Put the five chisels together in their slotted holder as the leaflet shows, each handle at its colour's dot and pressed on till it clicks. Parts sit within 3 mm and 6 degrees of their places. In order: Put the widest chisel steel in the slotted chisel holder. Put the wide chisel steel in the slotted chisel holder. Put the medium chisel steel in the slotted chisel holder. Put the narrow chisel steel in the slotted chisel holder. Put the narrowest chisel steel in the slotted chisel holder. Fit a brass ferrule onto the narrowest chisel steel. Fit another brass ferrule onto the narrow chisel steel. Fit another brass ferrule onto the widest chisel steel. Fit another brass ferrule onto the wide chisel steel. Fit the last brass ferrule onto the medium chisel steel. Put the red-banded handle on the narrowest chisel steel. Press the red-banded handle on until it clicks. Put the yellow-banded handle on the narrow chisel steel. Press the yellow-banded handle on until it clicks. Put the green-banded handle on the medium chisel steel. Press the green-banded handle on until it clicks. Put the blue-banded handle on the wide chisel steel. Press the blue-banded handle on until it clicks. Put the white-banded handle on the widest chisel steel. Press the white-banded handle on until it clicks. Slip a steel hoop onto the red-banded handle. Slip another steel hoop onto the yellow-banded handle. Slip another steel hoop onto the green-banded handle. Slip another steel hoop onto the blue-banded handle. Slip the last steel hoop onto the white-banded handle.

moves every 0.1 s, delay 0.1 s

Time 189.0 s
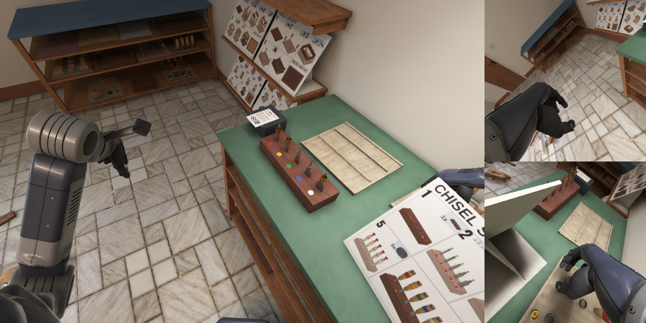C550 R637638328499597474447521582028t515525625i524568626m507568625r490540566l478539560e626555256 L428608342500600500537500407017t515475625i515431626m506457574r490459566l479461559e409614274

R526522463513507498500e503519452
R516523461514507498500e499522446
R507518469511506498500e496519456
R500511479508504499500e495513470
R498505489
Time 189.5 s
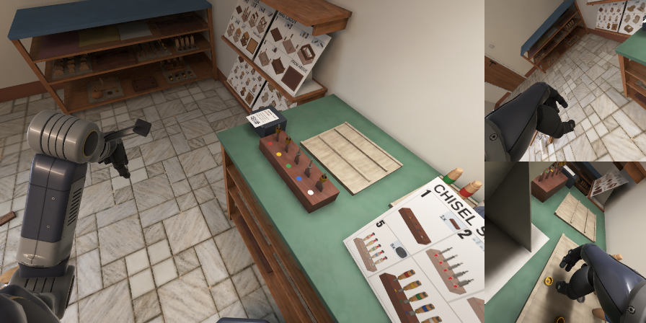C549 R650650311500600496459503591028t515525625i524568626m507568625r490540566l478539560e626566231 L428608342500600500537500407017t515475625i515431626m506457574r490459566l479461559e409614274

R498501497501500500500
R499500500
hold
hold
Re501495502
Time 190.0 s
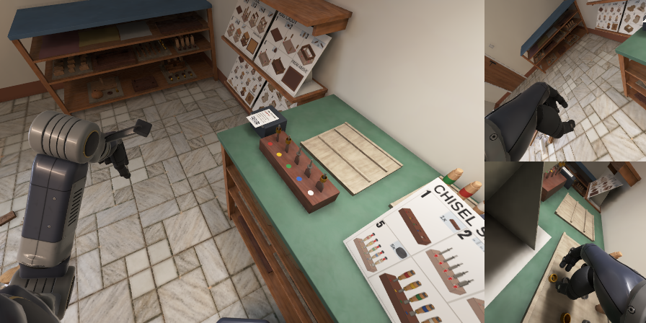C549 R649652308500600500460500592028t515525625i524568626m507568625r490540566l478539560e626568227 L428608342500600500537500407017t515475625i515431626m506457574r490459566l479461559e409614274

hold
Re501495503
R499499499
hold
hold
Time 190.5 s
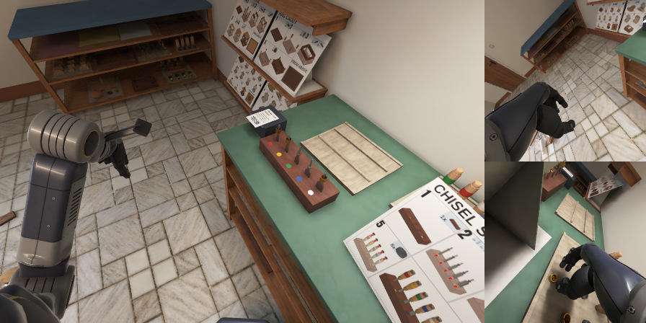C549 R649652308500600500460500592028t515525625i524568626m507568625r490540566l478539560e626565228 L428608342500600500537500407017t515475625i515431626m506457574r490459566l479461559e409614274

hold
R499505499
R499512499
R499517499
R499518499
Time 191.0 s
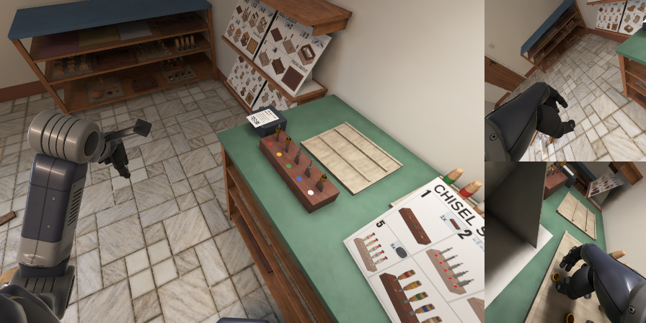C549 R649655308500600500460500592028t515525625i524568626m507568625r490540566l478539560e626568229 L428608342500600500537500407017t515475625i515431626m506457574r490459566l479461559e409614274

R499516499e499509506
R499511499
R499505499
hold
hold
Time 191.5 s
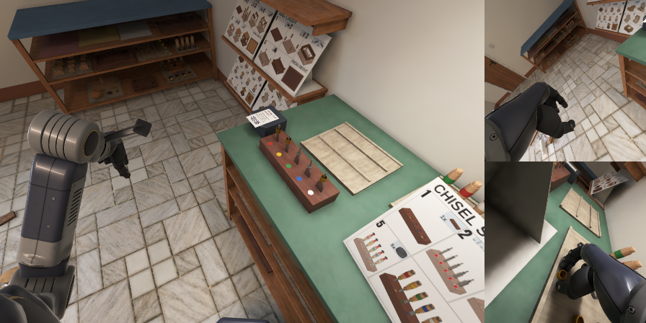C549 R649662308500600500460500592028t515525625i524568626m507568625r490540566l478539560e625572231 L428608342500600500537500407017t515475625i515431626m506457574r490459566l479461559e409614274

Rt500505500i500495500m500497501
Rt500506500i500494500m500496501
Rt500506500i500494500m500495500
Rt500502499i499498499m500498499
Rt500506498i499496499m500496499r500500499l500501499
Rt501511497i499494498m500495498r500500497l501500497
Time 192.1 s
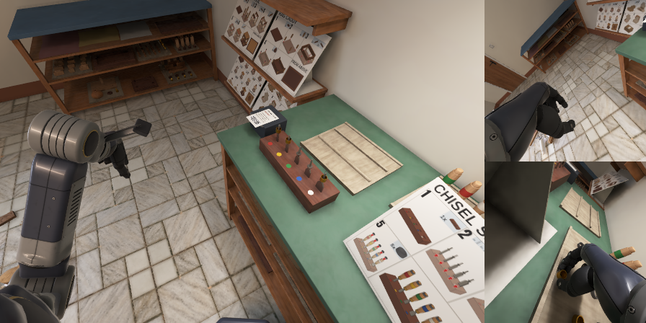C549 R649662308500600500460500592017t515531624i524562625m507563625r490540566l478539560e625572231 L428608342500600500537500407017t515475625i515431626m506457574r490459566l479461559e409614274

Rt500508498i500495499l501501497
Rt501509498i499495499r500500497
R499497500m499496499r500500497l501500497
R499488500t501510497i499495498r500500497l500500498
R499477500t501510497i499494498m500495498r500500497l500500498
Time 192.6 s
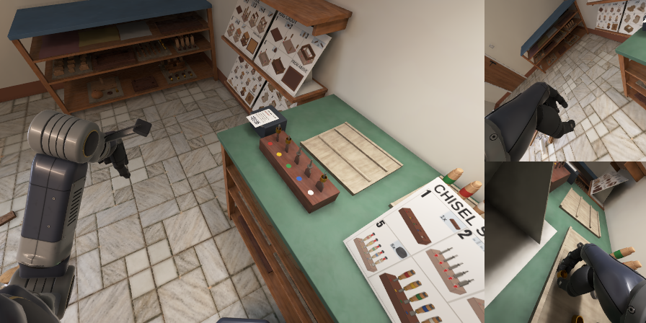C549 R649661308500600500460500592013t515534624i523561625m506562625r490540562l479539556e625572231 L428608342500600500537500407017t515475625i515431626m506457574r490459566l479461559e409614274

R499472503499499500500t501511497r500501497l500500498
R497472509498497501500i499493498m500495498l500501498e504479510
R493473522495493502500r500501497l500501498e504483526
R487474534493490502500t501512496l500501498e503490539
R479475539492490502500t501513496m500494498r500501498
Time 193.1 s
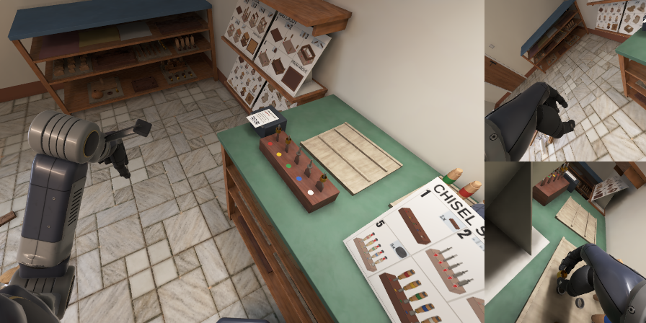C549 R647647316499600494453504588012t515534624i524560625m506562625r490541558l478541552e627563235 L428608342500600500537500407017t515475625i515431626m506457574r490459566l479461559e409614274

R472476537493490502500l500501499
R466478533494490503500i499493498r500502499
R463479529495490503500t501513496
R459481527496491502500e494488530
R457483525497492502500t501514495i498492497e493488529
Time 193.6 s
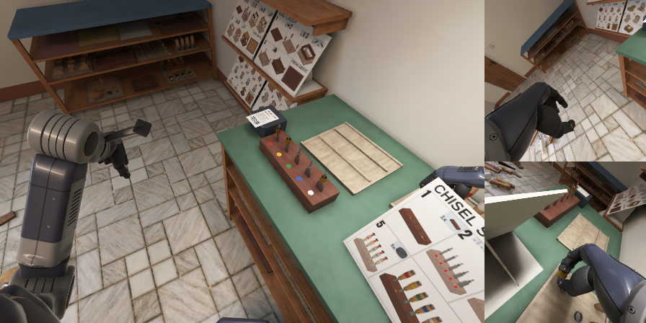C549 R630635334496598482437512577012t515534624i524560625m507562625r490543556l478542551e626558256 L428608342500600500537500407017t515475625i515431626m506457574r490459566l479461559e409614274

R455485523498492502500m499493497e492491524
R454486521499492502500e492494522
R453487519500493502500e492494520
R453488518502494502500e492492519
R452490517503494501500
